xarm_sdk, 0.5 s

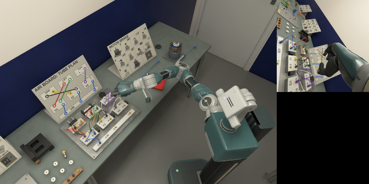R 567 -328 1107, 49 -25 -83, 87 23 44, 17, tips 17 24 107, 17 69 108, 6 44 75, -10 40 66, -22 39 60. Base. Camera 533 428 2100, -7 -61 -79, -99 11 0
arm.set_servo_cartesian([567.3, -327.6, 1107.1, 152.2, 19.6, 95.0])
arm.set_gripper_position(150)
arm.move_thumb(16.7, 24.4, 106.7)
arm.move_index(17.2, 69.0, 107.5)
arm.move_middle(5.7, 43.6, 74.5)
arm.move_ring(-9.9, 40.1, 66.3)
arm.move_little(-21.6, 38.8, 59.6)
base.move(0.0, 0.0, 0.0)

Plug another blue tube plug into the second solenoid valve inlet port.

arm.set_servo_cartesian([507.8, -473.7, 1131.6, 159.9, -7.4, 74.4])
arm.set_gripper_position(152)
arm.move_thumb(16.5, 24.1, 106.5)
arm.move_index(17.2, 68.9, 107.5)
arm.move_middle(5.7, 43.7, 74.7)
arm.move_little(-21.3, 38.7, 59.6)
base.move(0.1, 0.1, 0.0)
